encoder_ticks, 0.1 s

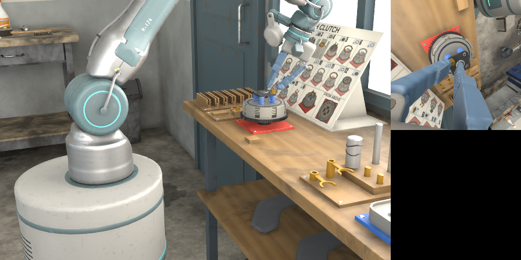R joints 5 32 84 18 82 -52, 564 32 118, -28 33 -90, -61 67 43, 13. Torso joints 84. Base. Camera -291 -1059 437, 46 83 -31, 87 -49 -3
2101,2412,3008,2250,2986,1455,13,84,0,0,2048

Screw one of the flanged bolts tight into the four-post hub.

2098,2416,3002,2243,2994,1440,13,84,0,0,2048
